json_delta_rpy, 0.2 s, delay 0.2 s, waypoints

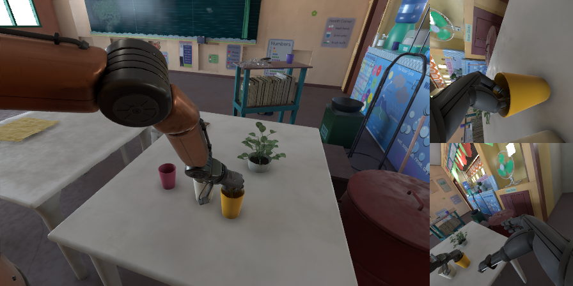R 509 -83 1056, 0 95 -32, 100 -1 -5, 81, tips 13 -10 103, 18 89 104, 3 90 105, -11 90 102. L 557 441 764, 4 46 -89, -100 7 -1, 1, tips 13 -30 104, 13 -49 105, 6 -37 57, -8 -35 50. Camera 420 -90 1263, 12 86 -50, 99 -12 3

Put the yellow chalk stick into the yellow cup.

{"right": {"position": {"x": -0.3, "y": 0.0, "z": 0.4}}, "left": {"position": {"x": -0.1, "y": 0.1, "z": 0.5}, "rotation": {"roll": -0.4, "pitch": 0.0, "yaw": 0.9}, "grip": 0.06, "thumb": {"thumb_x": 0.0, "thumb_y": 3.0, "thumb_z": 0.0}, "index": {"index_x": 0.0, "index_y": -3.0, "index_z": 0.0}, "middle": {"middle_x": -0.1, "middle_y": 0.0, "middle_z": 0.5}, "ring": {"ring_x": 0.0, "ring_y": 0.0, "ring_z": -0.1}}}
